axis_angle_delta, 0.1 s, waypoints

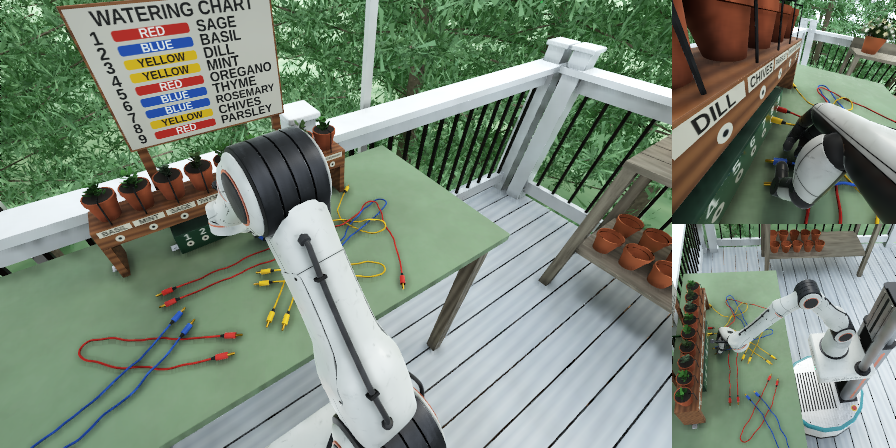R 719 -100 14, 43 0 -90, 0 -100 -1, 10, tips 24 44 154, 25 89 157, 9 62 105, -14 57 94, -31 55 85. Base. Head -33 44. Camera 12 112 721, 60 -39 -69, -54 -84 0

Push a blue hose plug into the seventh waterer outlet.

position: -0.1 -0.1 -0.5; rotation: -0.36 -0.37 -0.85 0.9; gripper: 1.1; thumb: 0.0 0.0 0.0; index: 0.0 0.0 0.0; middle: 0.0 0.0 0.0; ring: 0.0 0.0 0.0; little: 0.1 0.0 -0.1
base: 0.1 0.0 0.0
head: 0.0 0.5
